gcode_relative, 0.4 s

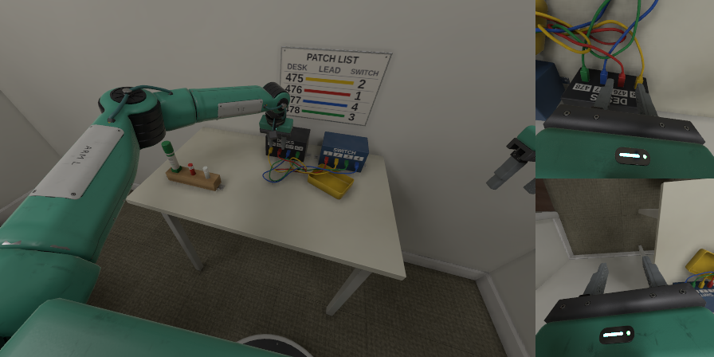R 518 -436 237, 0 0 -100, 0 100 0, 60. L 784 101 94, 25 -2 -97, 11 99 1, 39. Camera 137 13 532, 71 14 -69, 19 -98 0

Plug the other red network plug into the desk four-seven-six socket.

T1 G91 G1 X-0.1 Y0.0 Z-0.5
T2 G91 G1 X-39.2 Y38.9 Z61.8 A-0.1 B-0.1 C-0.4 S73.9
